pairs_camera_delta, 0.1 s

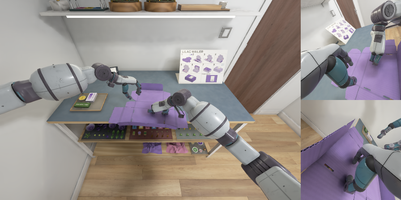R 56 96 788, 0 44 90, -100 -5 2, 28, tips 25 25 133, 25 92 135, 9 54 93. L -110 -35 728, 17 72 68, -79 51 -34, 43, tips 21 -26 153, 30 -90 155, 6 -90 154. Base. Head 0 45. Camera 1447, 0 -71 -70

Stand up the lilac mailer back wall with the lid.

R: position x=+0 y=+20 z=+16 rotation rx=-0.4 ry=+0.6 rz=-1.0 grip=+15 thumb thumb_x=+4 thumb_y=-6 thumb_z=+4 index index_x=-2 index_y=+16 index_z=+5 middle middle_x=+0 middle_y=+0 middle_z=+0 | L: position x=+15 y=-26 z=+31 rotation rx=-3.0 ry=-6.4 rz=-6.3 grip=+4 thumb thumb_x=+0 thumb_y=+3 thumb_z=+0 index index_x=+0 index_y=-3 index_z=+0 middle middle_x=+0 middle_y=-3 middle_z=+0 | head pan=-0.1 tilt=+0.0
